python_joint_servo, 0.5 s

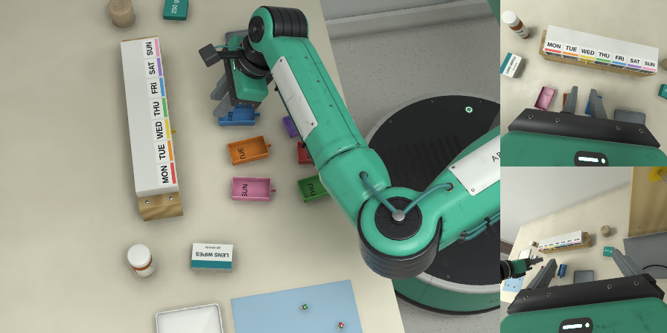R joints 22 56 -4 137 -124 80 48, 529 -304 281, 74 26 -63, 9 -95 -29, 110. L joints 83 22 -92 104 -126 82 82, 616 6 143, 48 -4 -88, -7 -100 1, 24. Torso joints 617. Camera 697 681 1245, -9 -44 -89, -97 23 -2
right.servo_j([0.380, 0.986, -0.077, 2.391, -2.166, 1.401, 0.837])
right.gripper.move(0.110)
left.servo_j([1.449, 0.378, -1.611, 1.818, -2.202, 1.423, 1.428])
left.gripper.move(0.024)
torso.move(0.617)

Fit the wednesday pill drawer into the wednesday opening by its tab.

finish()
